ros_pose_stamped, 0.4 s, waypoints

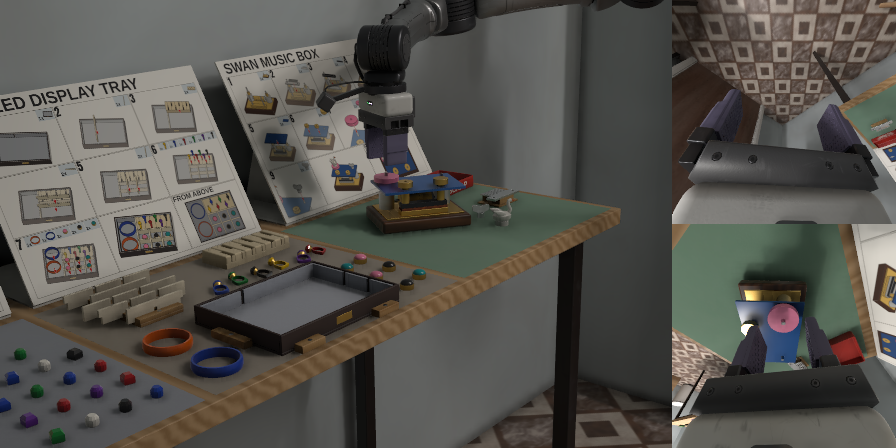R 424 -690 117, 0 0 -100, -84 -55 0, 50. L 497 -48 232, 0 0 -100, 0 -100 0, 94. Base. Camera 1998 -544 479, -95 -14 -29, -14 99 -3
right_pose: {position: {x: 0.4243, y: -0.6904, z: 0.1174}, orientation: {x: -0.880, y: 0.475, z: -0.001, w: 0.002}}
right_gripper: {position: 0.0498}
left_pose: {position: {x: 0.4967, y: -0.0475, z: 0.2319}, orientation: {x: -1.000, y: 0.000, z: 0.000, w: 0.000}}
left_gripper: {position: 0.0940}
base: {forward: 0.0000, left: 0.0000, turn_left: 0.000}

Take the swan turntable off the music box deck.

right_pose: {position: {x: 0.4257, y: -0.6908, z: 0.1056}, orientation: {x: -0.880, y: 0.476, z: -0.002, w: 0.000}}
left_pose: {position: {x: 0.4968, y: -0.0475, z: 0.2320}, orientation: {x: -1.000, y: 0.000, z: 0.000, w: 0.000}}
